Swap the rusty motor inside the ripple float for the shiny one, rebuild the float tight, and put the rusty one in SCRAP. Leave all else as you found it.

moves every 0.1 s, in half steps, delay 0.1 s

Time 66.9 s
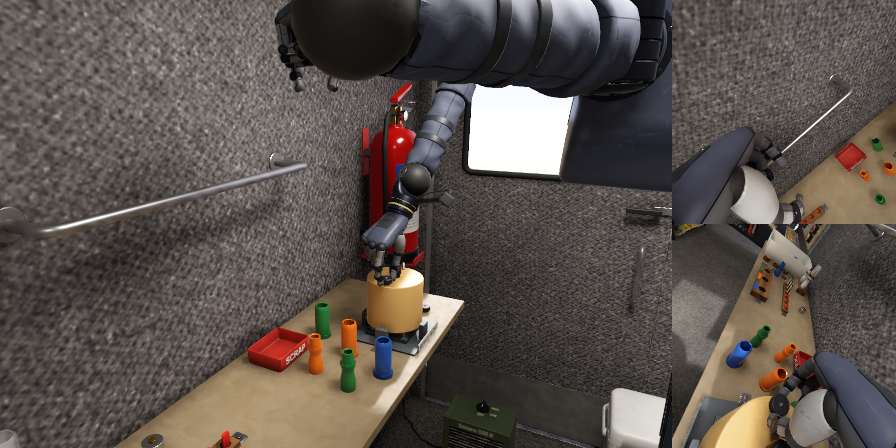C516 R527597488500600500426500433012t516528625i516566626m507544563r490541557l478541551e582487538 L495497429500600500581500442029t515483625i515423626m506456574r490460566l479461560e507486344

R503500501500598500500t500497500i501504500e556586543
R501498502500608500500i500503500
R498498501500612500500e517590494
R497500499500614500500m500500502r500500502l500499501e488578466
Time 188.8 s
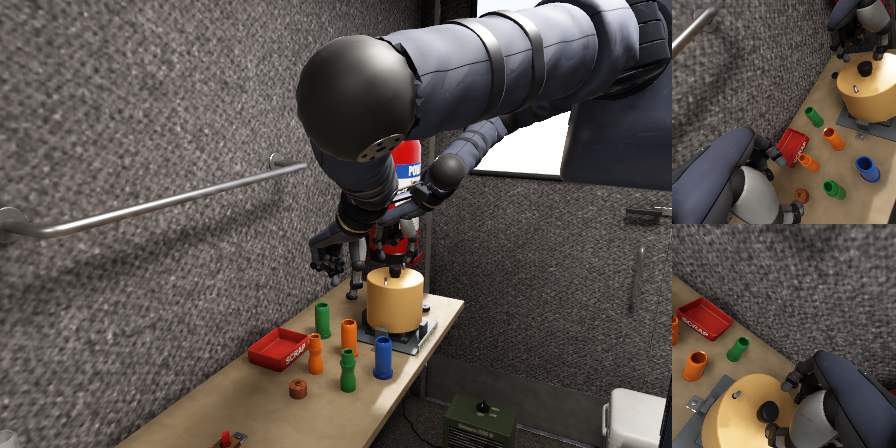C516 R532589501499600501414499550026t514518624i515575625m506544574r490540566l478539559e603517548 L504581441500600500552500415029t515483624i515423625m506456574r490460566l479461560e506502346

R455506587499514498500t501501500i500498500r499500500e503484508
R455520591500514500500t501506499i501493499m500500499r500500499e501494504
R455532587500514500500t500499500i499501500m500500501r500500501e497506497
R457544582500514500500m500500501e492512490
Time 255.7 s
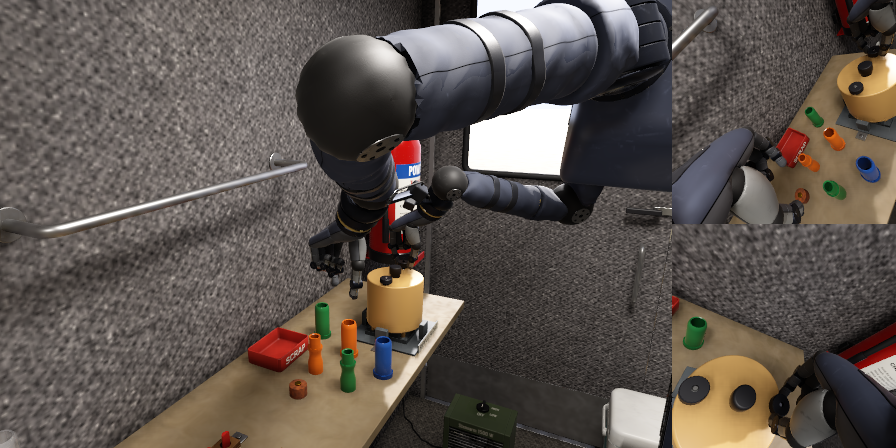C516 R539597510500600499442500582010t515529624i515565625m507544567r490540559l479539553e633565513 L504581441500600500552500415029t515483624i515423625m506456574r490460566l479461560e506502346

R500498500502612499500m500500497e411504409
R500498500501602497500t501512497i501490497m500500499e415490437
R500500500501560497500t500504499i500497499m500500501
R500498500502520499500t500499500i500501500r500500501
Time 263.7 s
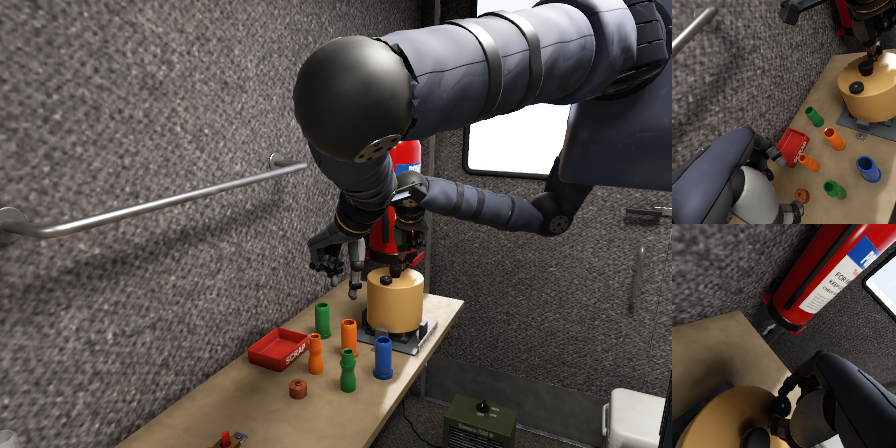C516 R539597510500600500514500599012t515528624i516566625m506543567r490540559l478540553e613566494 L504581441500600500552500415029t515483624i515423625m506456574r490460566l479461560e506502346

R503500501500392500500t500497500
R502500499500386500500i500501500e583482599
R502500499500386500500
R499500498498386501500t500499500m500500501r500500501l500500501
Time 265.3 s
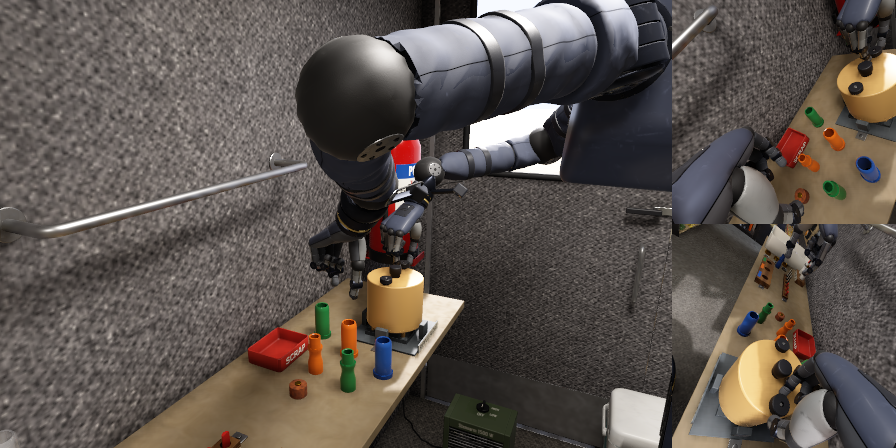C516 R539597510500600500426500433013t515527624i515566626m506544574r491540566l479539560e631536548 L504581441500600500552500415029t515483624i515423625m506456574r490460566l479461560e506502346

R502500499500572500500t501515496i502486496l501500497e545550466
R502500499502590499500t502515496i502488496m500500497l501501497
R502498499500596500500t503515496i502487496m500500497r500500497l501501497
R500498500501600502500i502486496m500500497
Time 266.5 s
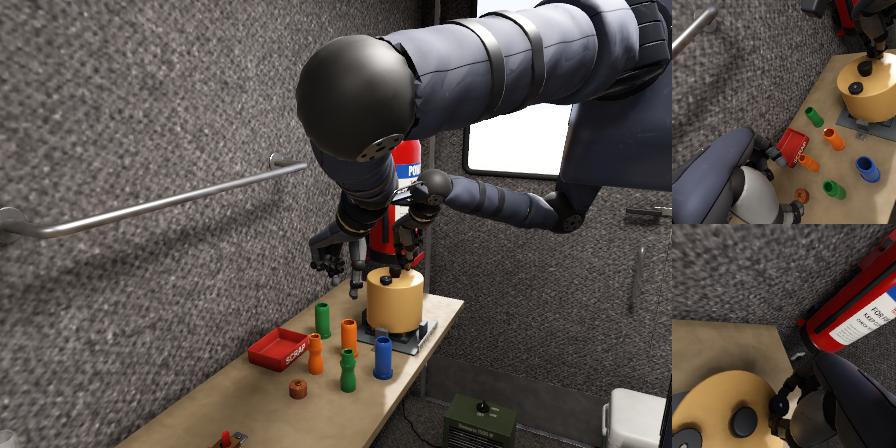C516 R539597510499600499484501599011t515528624i516564625m507544564r490541557l478541552e624567503 L504581441500600500552500415029t515483624i515423625m506456574r490460566l479461560e506502346

R499498498501554497500t500502500i500499500m500500501l500500501
Rt500499500i500501500
Rt500497500i500502500
Rt501497500i500502500
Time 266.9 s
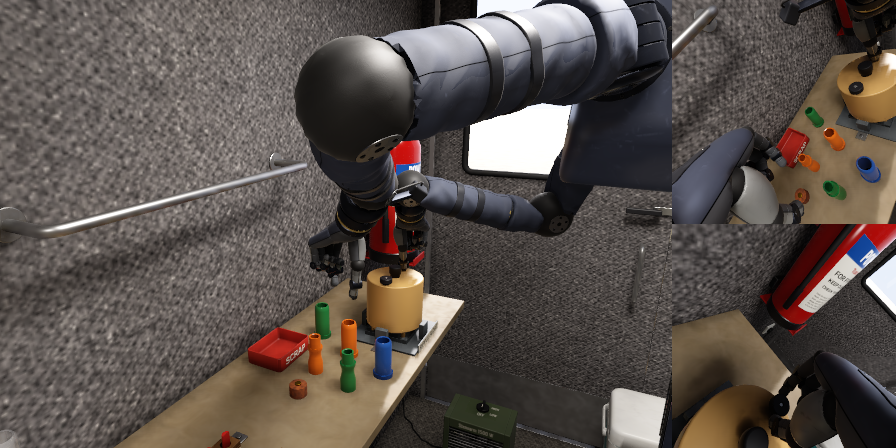C516 R539597510500600500518500598013t514527624i516566625m507544564r490541557l478541552e613566494 L504581441500600500552500415029t515483624i515423625m506456574r490460566l479461560e506502346

hold
Rt500498500m500500502r500500502l500499501
R500500500500482500500i500501500m500499506r500498503
R501500502500440500500t500499500i499502500m500500506r500499506l501498503
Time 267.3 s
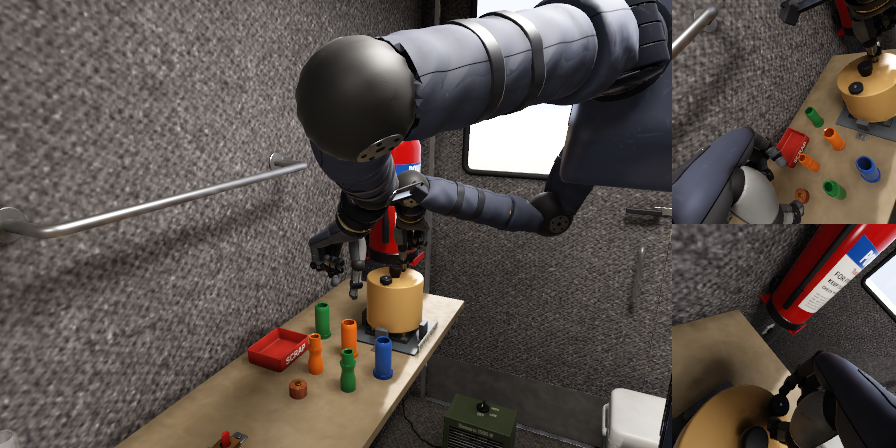C516 R539597510500600500517500599016t515525624i515568625m507544566r490541558l478541553e613566494 L504581441500600500552500415029t515483624i515423625m506456574r490460566l479461560e506502346

R501500502500404500500i500502500m500500506l501498503e573500578
R503500501500392500500i500501500m500499503l501499505
R502500499498388501500m500500502r500500502e579476601
R501500497498388501500m499500502r500500502l500501503
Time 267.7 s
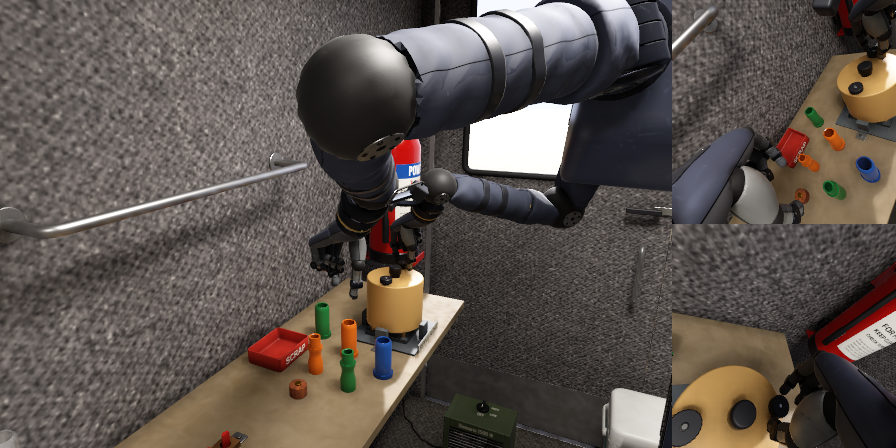C516 R539597510501600501450500587017t514524624i515570625m507543572r490540563l479539557e626565508 L504581441500600500552500415029t515483624i515423625m506456574r490460566l479461560e506502346

R499500498498388501500t501499500r500500502
R499500498498388501500l500500501e545436605
R500498500499390503500
R501498502498396501500
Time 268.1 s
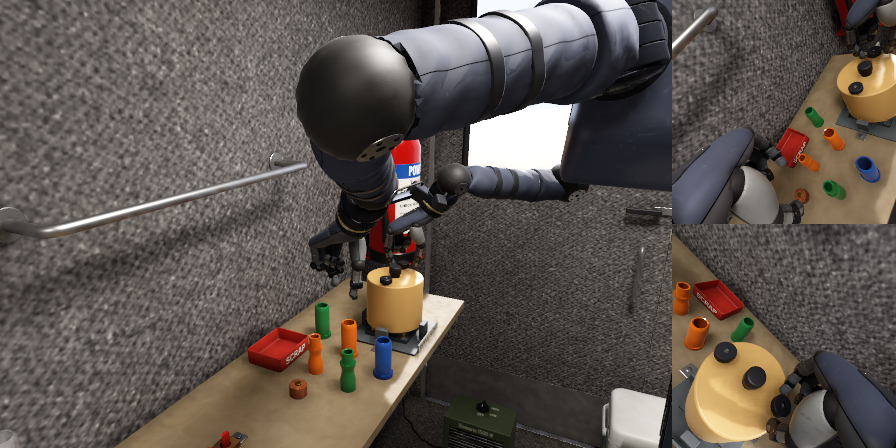C516 R539597510501600501402501522018t515523624i515570625m506543574r490540565l478539559e638555530 L504581441500600500552500415029t515483624i515423625m506456574r490460566l479461560e506502346

R501498502498402501500
R499498503496406501500
R499500503496410501500
R496498501498432501500t500504500i500495500e460462523
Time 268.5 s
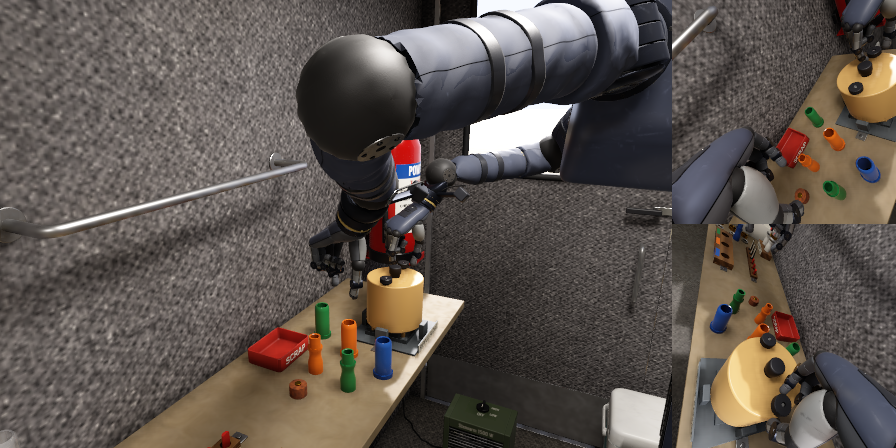C516 R540597510500600501413501451018t515523624i515570625m506543574r490540565l478539560e636540545 L504581441500600500552500415029t515483624i515423625m506456574r490460566l479461560e506502346

R498496501498466501500
Ri500495500
Rt500503501i500496500
R499500498500520500500t500503500i500499499e514516491
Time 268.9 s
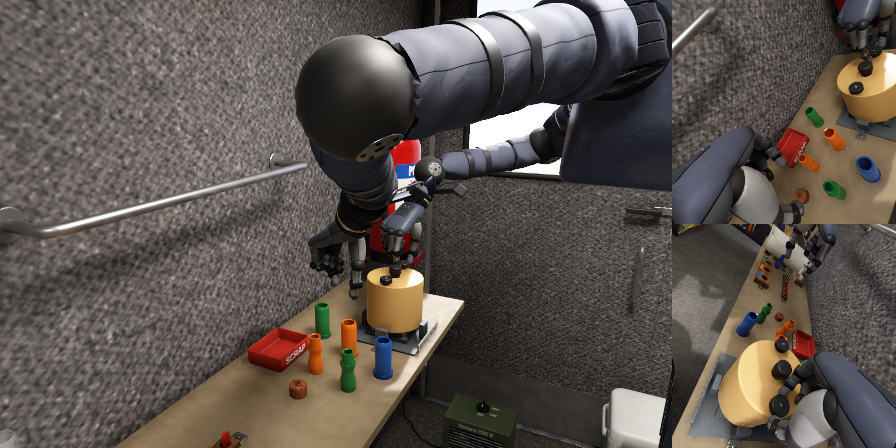C516 R539597510500600500426500433013t515526624i516567626m506543574r490540565l478539560e631536548 L504581441500600500552500415029t515483624i515423625m506456574r490460566l479461560e506502346

R499500498500556500500t500501500i500496499e537542474
R502502499500580500500t500506498i500492498m500500499r500501499l500500499
R502500499500592500500t501511497i501488497m501500497r500500497l501500497
R500498500500596500500t502513496i502486496e522564439
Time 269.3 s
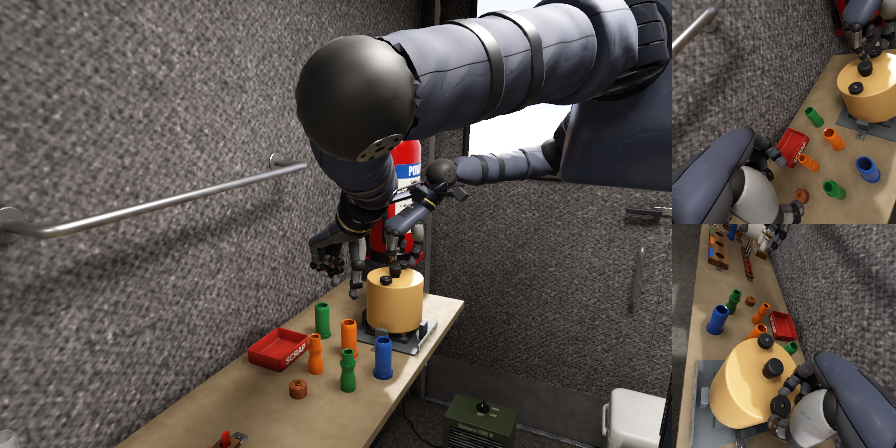C516 R539597510500600500405500469011t515528624i515565625m506543573r490540565l478539559e637542544 L504581441500600500552500415029t515483624i515423625m506456574r490460566l479461560e506502346

R499498503500602500500t502513496i502484495m500500497r500500497l501501497
R499500503502608499500m500500497r500500497l501501497
R500498500502612499500m500500497
R500498500502614499500t501514496m500500497r500500497l500500498
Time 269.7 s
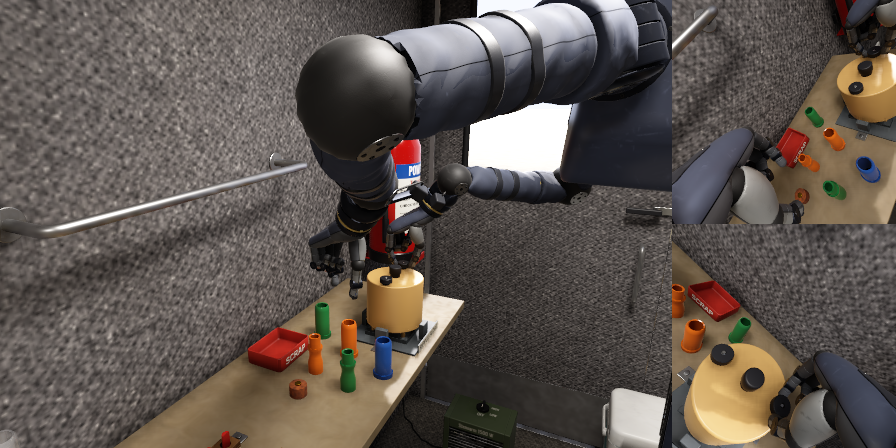C516 R539597510500600499410500544010t515528624i515564625m507543569r490540561l479540555e638557528 L504581441500600500552500415029t515483624i515423625m506456574r490460566l479461560e506502346

R501498502502612499500m500500497l500500498e435542398
R502498499502612499500
R502498499501612497500m500500497r500501498l500501498e414512406
R502498499501610497500t501513496i502487496e411496420
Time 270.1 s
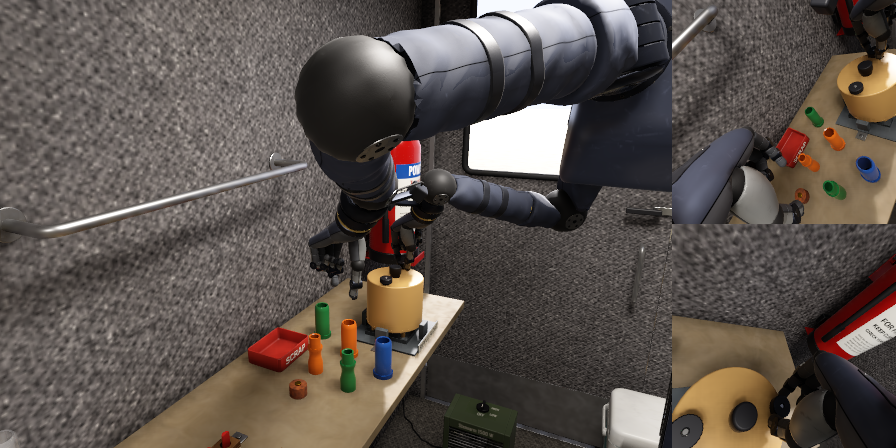C516 R539597510499600499473500596010t515528624i515564625m507543566r490540558l479540553e626566505 L504581441500600500552500415029t515483624i515423625m506456574r490460566l479461560e506502346

R500498500502578499500t501506499i501494499m500500499r500500499l500500499
R502498499502532499500t500499500i500501500m500500502r500499501l500499501e472494487
R502498499500474500500t500498500i500502500
R501500502500422500500t500497500i500502500
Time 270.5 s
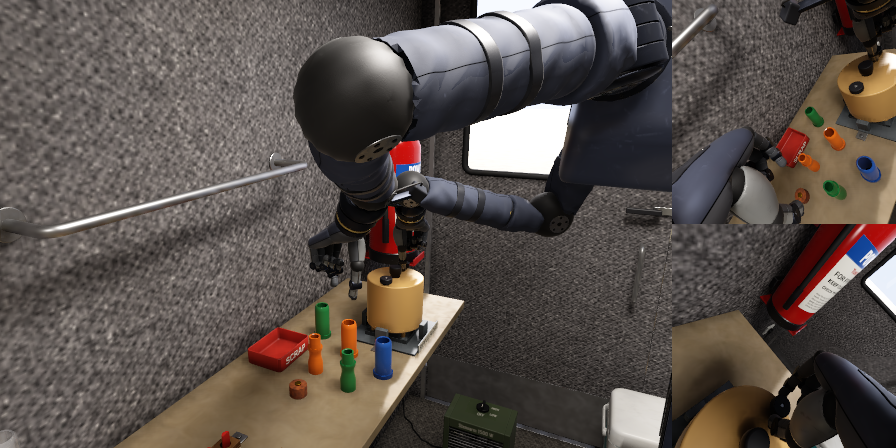C516 R539597510500600500516500599012t515527624i515566626m507543565r491540558l478540552e613566494 L504581441500600500552500415029t515483624i515423625m506456574r490460566l479461560e506502346

R502500499500394500500t500497500i500502500e578496586
R502500499500388500500
R502500499500388500500i500502500m500500501r500500501l501500501
R499500498498386501500i500502500m500500504r500500503l500500503e568458603
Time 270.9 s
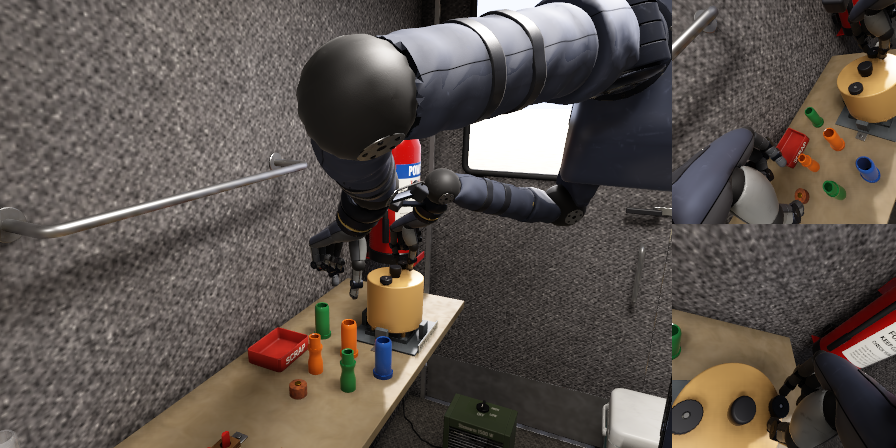C516 R539597510500600501444499583017t515524624i515568625m507543566r491540558l478540553e628565510 L504581441500600500552500415029t515483624i515423625m506456574r490460566l479461560e506502346

R499500498498386501500m500500506r500500503l500500503
R500498500498388501500
R502498499498392501500r500500502l500500502
R500498500498396501500m499500502r500500502
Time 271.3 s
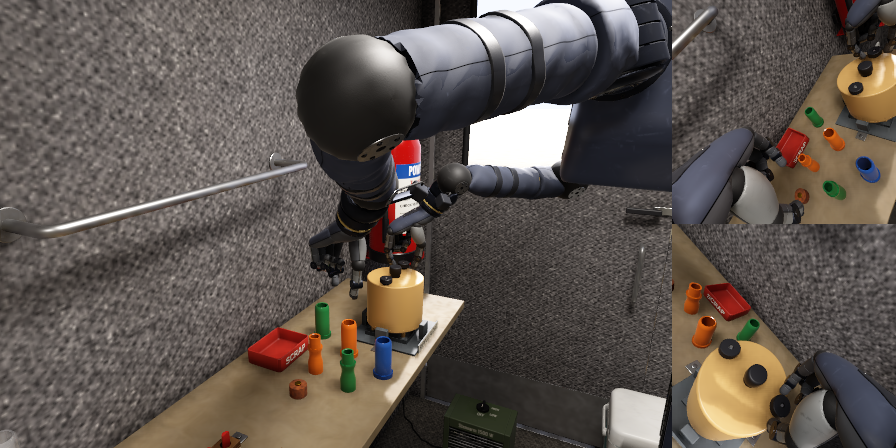C516 R539597510501600501401501514018t515524624i515570625m507543572r491540561l478540556e639554532 L504581441500600500552500415029t515483624i515423625m506456574r490460566l479461560e506502346

R500500500498402501500l500500502
R499498503498408501500r500500502e464434554
R499498503496414501500l500500502
R499496503496444501500r500500502
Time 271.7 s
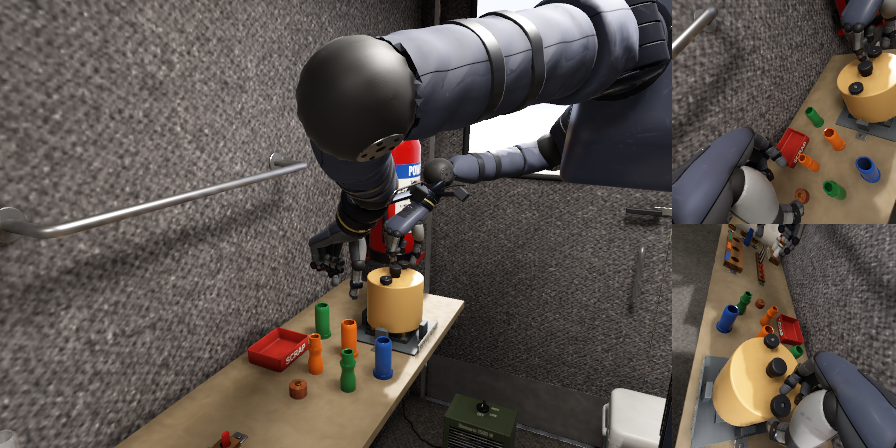C516 R539597510500600501416501446018t515524624i515570625m506543573r491539564l478540558e635539546 L504581441500600500552500415029t515483624i515423625m506456574r490460566l479461560e506502346

Rr499501502l501499501
R499500498500496500500
R499500498
Rt500502500i500496500
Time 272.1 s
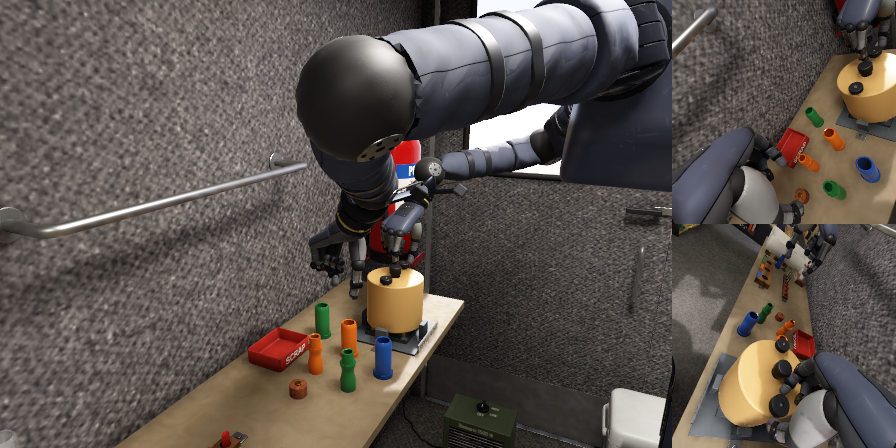C516 R539597510500600500426500432018t515524624i515570625m506543573r490540566l479539559e631536548 L504581441500600500552500415029t515483624i515423625m506456574r490460566l479461560e506502346

Rt500504500i500495500
Ri500495500
Rt500503501i500496500
R500498500498504501500t500502500i500496499
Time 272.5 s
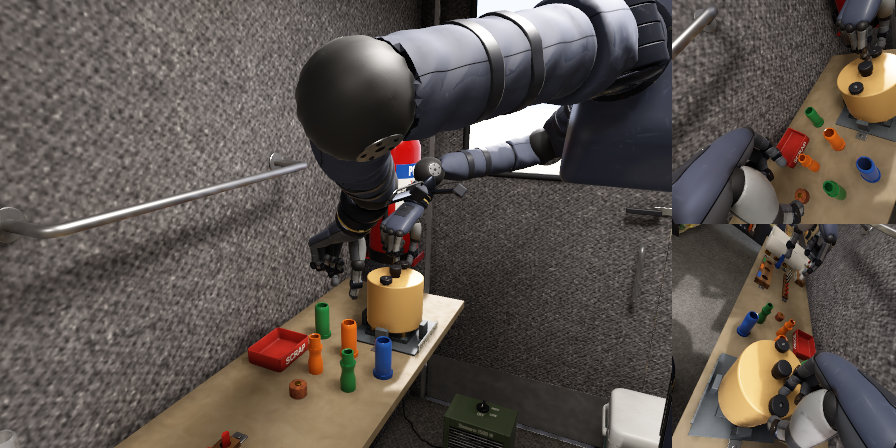C516 R539597510500600500426500432013t515526624i515566626m506543573r490540566l479539559e631536548 L504581441500600500552500415029t515483624i515423625m506456574r490460566l479461560e506502346

R500500500500534500500t501508498i501491497m500501498r500500498l500501498e525522487
R502502499500568500500t501514496i502486495m500500497r500500497l501500497e543544472
R502500499500586500500t502515496i502486496l501500497
R502500499500594500500t503515496i502485496m500500497r500500497l501500497
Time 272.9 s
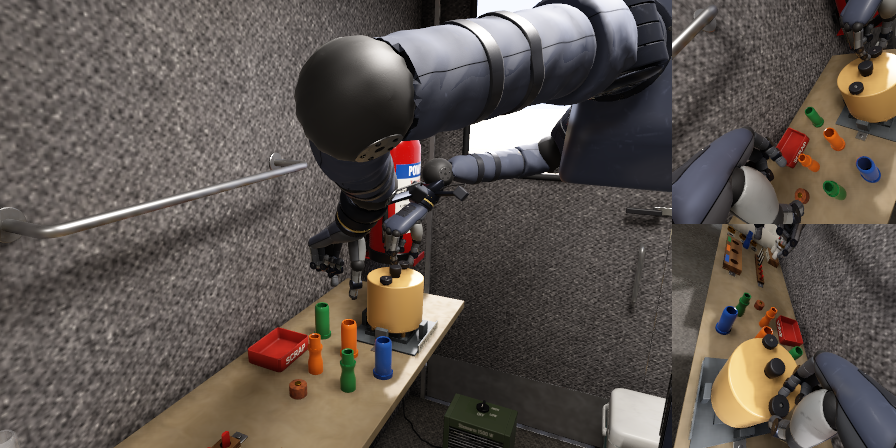C516 R539597510500600500408500460011t513528624i516564625m506543571r490540564l479539557e635541545 L504581441500600500552500415029t515483624i515423625m506456574r490460566l479461560e506502346

R500500500500598500500m500500497r500500497
R500498500500606500500m500500497l500500498
R500498500502610499500t504515496m500500497r500500497l500500498
R499500498502612499500
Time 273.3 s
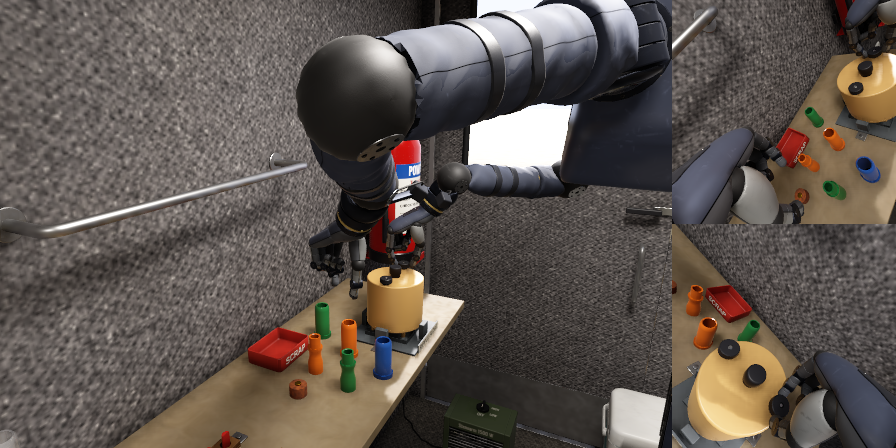C516 R539597510500600499405500533011t513528624i516564625m506543568r490540561l479539555e639554532 L504581441500600500552500415029t515483624i515423625m506456574r490460566l479461560e506502346

R499500498502614499500t504515496m500500497r500501497l500501498
R500498500502614499500
R500500500502614499500m500501497r500501498l500501498
R499500498501614497500e412506404
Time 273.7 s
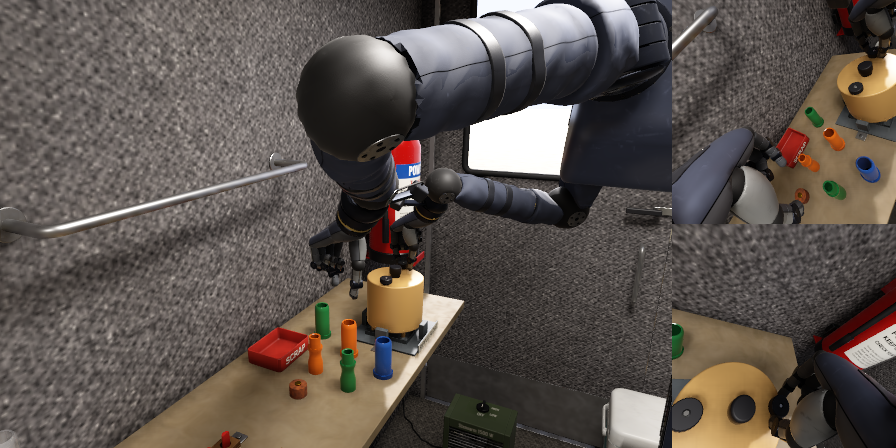C516 R539597510499600499461500592011t514527624i516564625m506544565r490541558l478540552e629566509 L504581441500600500552500415029t515483624i515423625m506456574r490460566l479461560e506502346

R499498498501602497500t503511497i501490497r500501499e413490432
R499498498501560497500t501503499i500497499m500499501r500500501l500500501
R499500498502510499500t500499500i500501500
R500500500500454500500t500497500i500502500e532504540
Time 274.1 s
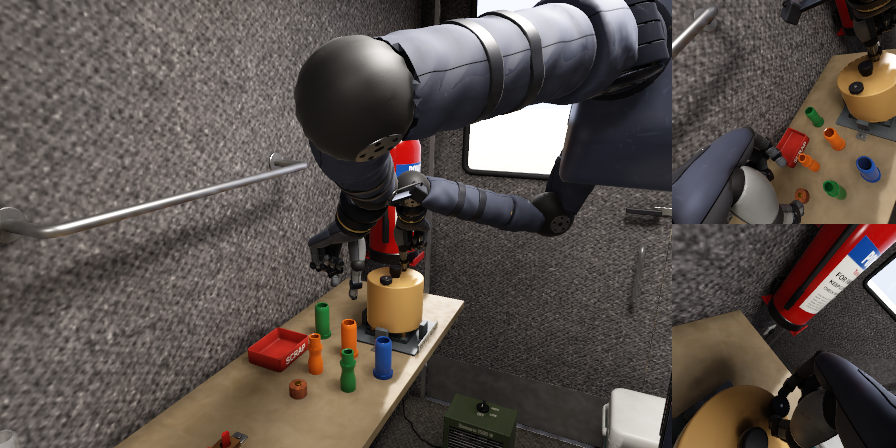C516 R539597510500600500517500599012t514527624i515565625m506544564r490541557l478541552e614566495 L504581441500600500552500415029t515483624i515423625m506456574r490460566l479461560e506502346

R500500500500410500500t500496500i500502500
R502500499500392500500t500496500i500503500
R502500499500388500500t500498500i500503500m500500502r500500501l500499501e579478599
R500500500500386500500t501500500m500500506r500500503l501499504
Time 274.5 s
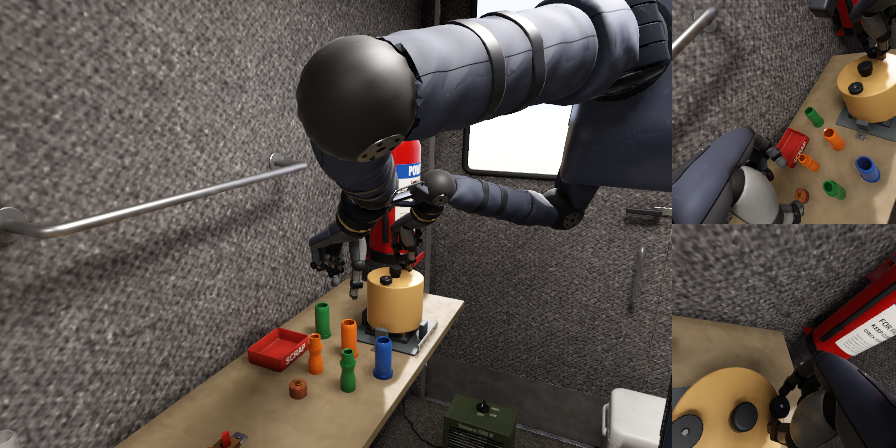C516 R539597510500600501454500589018t514523624i515568626m506543564r490541558l478540552e625566507 L504581441500600500552500415029t515483624i515423625m506456574r490460566l479461560e506502346

R500500500500386500500i500501500m500500506r500500504
R499498498498388501500m500500506
R500498500498390501500m500500504r500500502l500500502
R501498502498394501500r500500502
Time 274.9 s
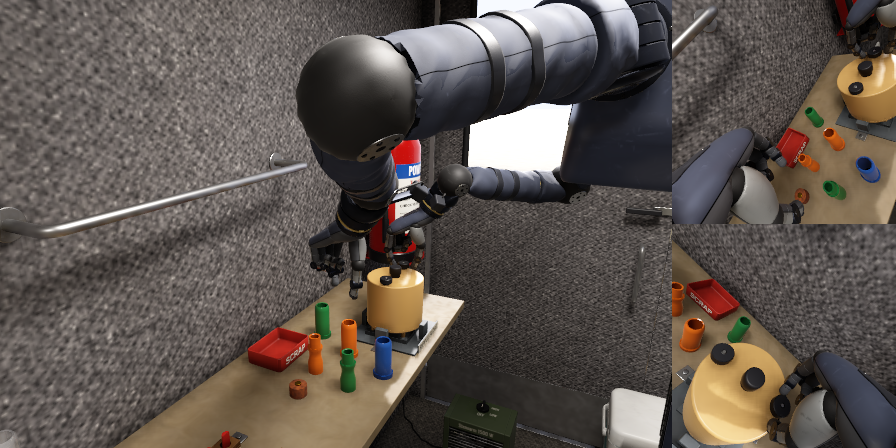C516 R539597510500600501403500526018t514523624i516570626m506543571r490541562l479539556e638556528 L504581441500600500552500415029t515483624i515423625m506456574r490460566l479461560e506502346

R501500502497400499500m500500502l500500502
R499498503498406501500m500501502r500500502
R499498503498410501500r500500502l500500502e458436547
R499498503498424501500t500504501i499495500
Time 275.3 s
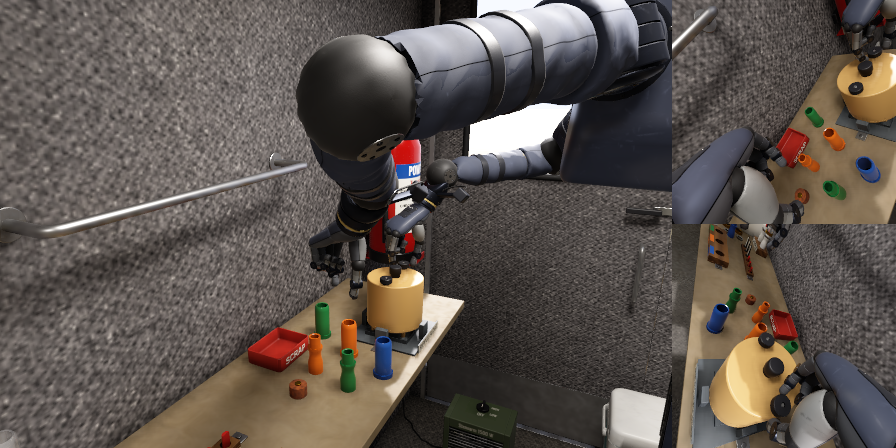C516 R540597510500600501411501454018t515523624i516570626m506543574r490541564l478539558e636541544 L504581441500600500552500415029t515483624i515423625m506456574r490460566l479461560e506502346

R497496503498458501500r500500501
R497498499498486501500t501505500i500494500
Ri501497499l501500500
R500498500498514501500t501507498i501492498m500500498r500500499l501500499
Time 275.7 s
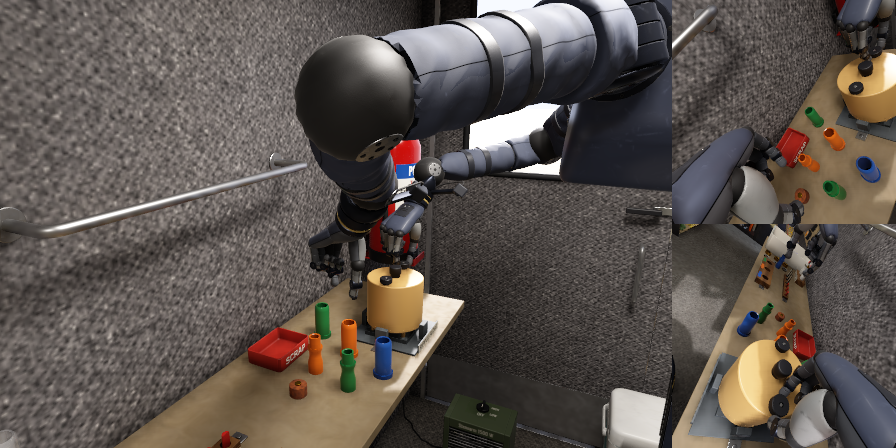C516 R539597510500600500427500432013t515527625i515566626m506544574r490541566l478539560e631536548 L504581441500600500552500415029t515483624i515423625m506456574r490460566l479461560e506502346

R500500500500546500500t501513496i502487496m500500497r500500497l501500497e526518490
R502500499500574500500t501516495i502485495m500500497
R502500499500588500500t502515496m500500497r500500497l501500497
R501498497500594500500t503515496i502485495m500500497r500500497l500500498
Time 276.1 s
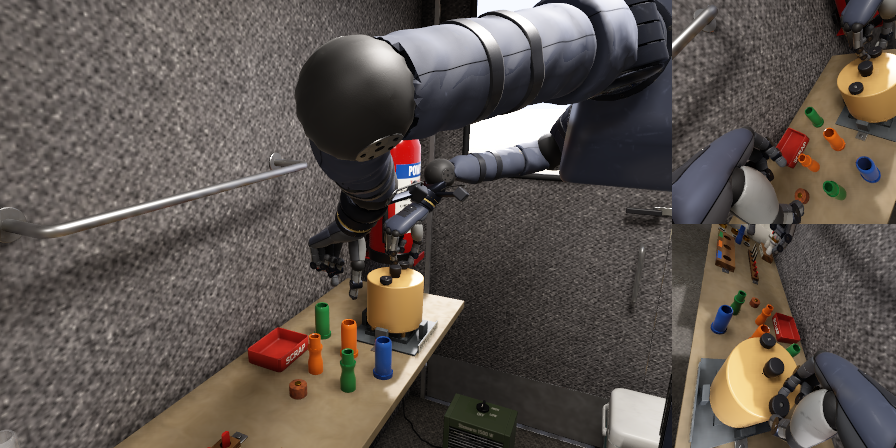C516 R539597510500600500406500465011t514529624i515565625m506544572r490541563l479539557e635539546 L504581441500600500552500415029t515483624i515423625m506456574r490460566l479461560e506502346

R499498498500600500500m500500497l500500498
R500498500500606500500m500500497r500500497l500500498
R500498500502612499500
R499498498502614499500m500500497r499501497l500501498
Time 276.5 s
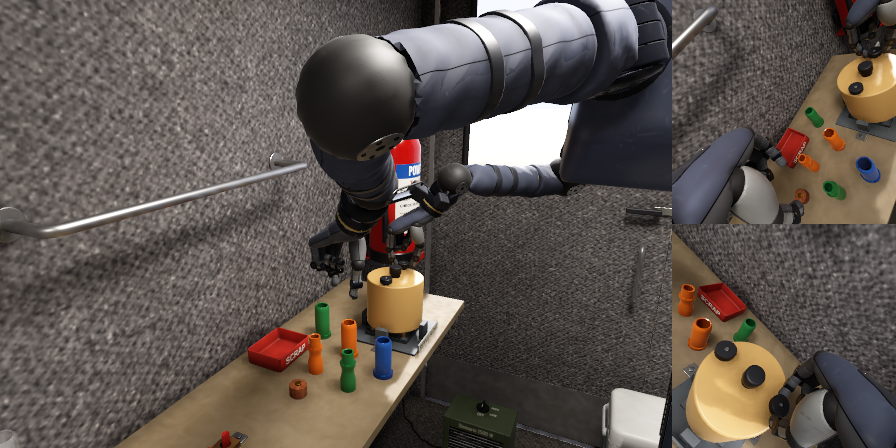C516 R539597510500600499408500538011t514528624i515564625m506544568r491540560l479539554e638553533 L504581441500600500552500415029t515483624i515423625m506456574r490460566l479461560e506502346

R499498498502614499500
R497498499502612499500m500500497l500501498e425538400
R497498499502612499500
R498498501501612497500m500501498r500501499l500501499
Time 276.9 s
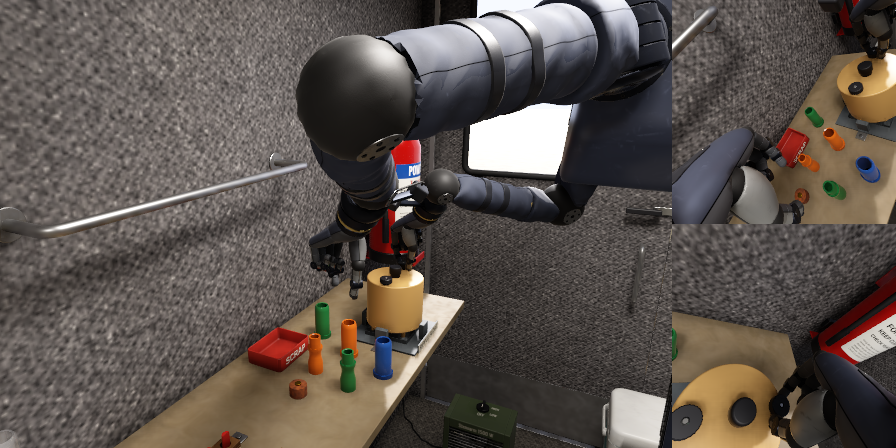C516 R539597510499600499466500594011t514528624i515564625m507544565r490541557l478541552e627564511 L504581441500600500552500415029t515483624i515423625m506456574r490460566l479461560e506502346

R499498498501592497500t502509498i501492498m500500499
R499498498501548497500t500501500i500499500m500500501r500500501l500500501
Rt500499500i500501500r500499501
Rt500497500i500502500
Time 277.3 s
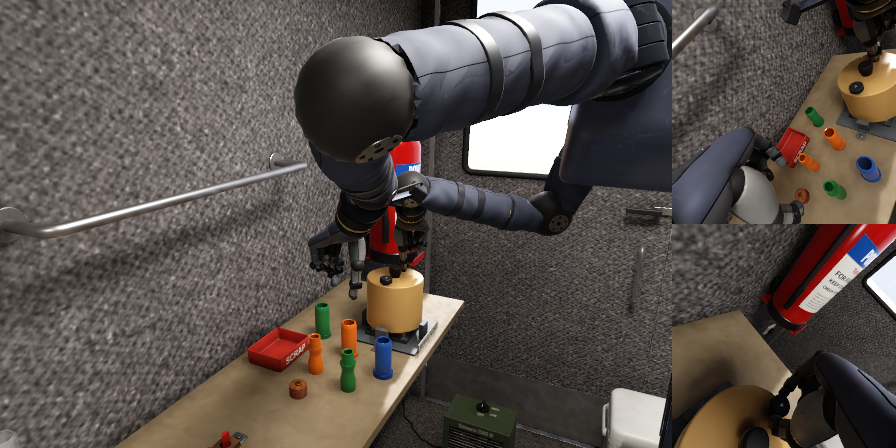C516 R539597510500600500518500598012t513527624i515565625m507544564r490542557l478541552e614566496 L504581441500600500552500415029t515483624i515423625m506456574r490460566l479461560e506502346

Rt501496500i500503500
hold
Rm500500502r500500501l500499501
R499500498500480500500i500501500m500499505r500498503l500500502
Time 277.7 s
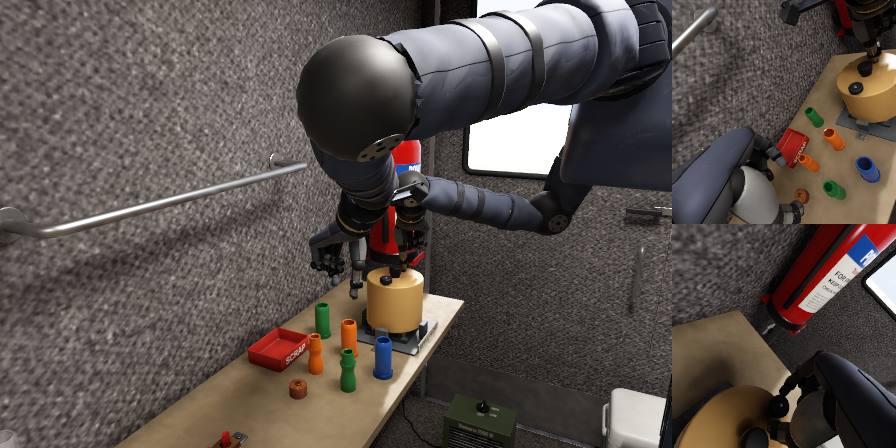C516 R539597510500600500518500598018t514524624i515568625m507544565r490541558l478541553e613565496 L504581441500600500552500415029t515483624i515423625m506456574r490460566l479461560e506502346

R500500500500436500500i500501500m500500506r500499506l501498503
R503500501500402500500i500501500m500500502l501498503e576498579
R503500501500390500500t501500500m500500502l501498503
R503500501500388500500m500500502r500500502l500500502
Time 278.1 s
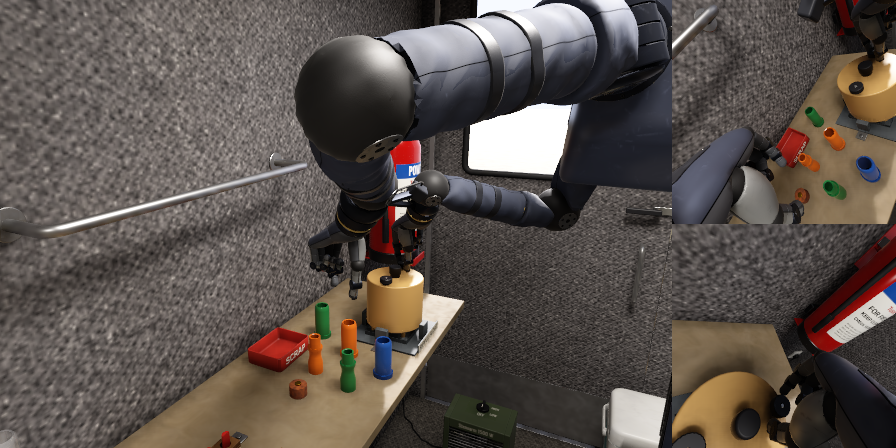C516 R539597510500600500467500595019t514523624i515570625m507544570r490540563l479539556e622566505 L504581441500600500552500415029t515483624i515423625m506456574r490460566l479461560e506502346

R502500499498388501500r500500502l501500502e571460606
R499498498498388501500m500500502
R500498500498388501500m500500502r500501501l500500502
R501498502498390501500
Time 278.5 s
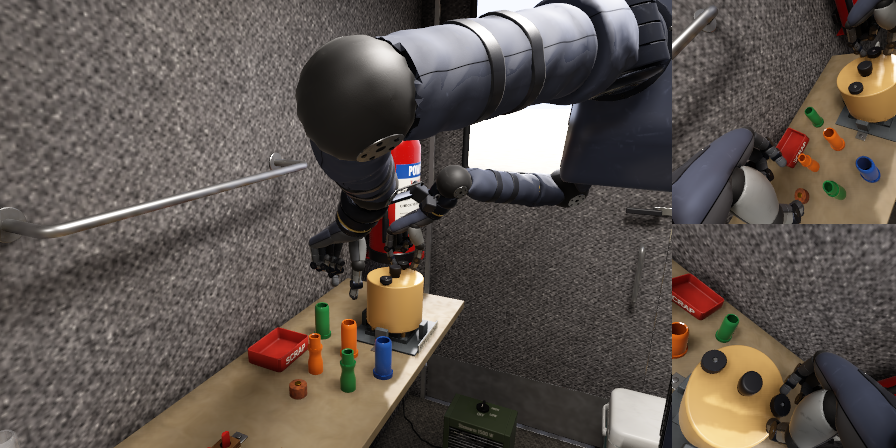C516 R539597510501600501408501539019t515523624i515570625m507544572r490540566l479538558e636558526 L504581441500600500552500415029t515483624i515423625m506456574r490460566l479461560e506502346

R501500502498396501500m500500502
R499498503496402501500
R498498501496408501500e468430558
R499498503498414501500
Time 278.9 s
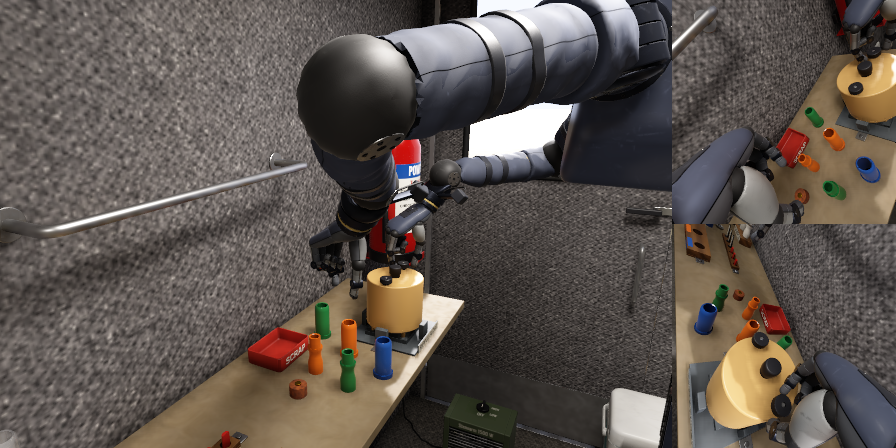C516 R540597510501600501406501465018t515523624i515570625m507543574r490540566l478539560e637543543 L504581441500600500552500415029t515483624i515423625m506456574r490460566l479461560e506502346

R497498503498434501500t500505500i500495500
R498498501498466501500
Rt500505500i500495500
Rt500501499i500498499
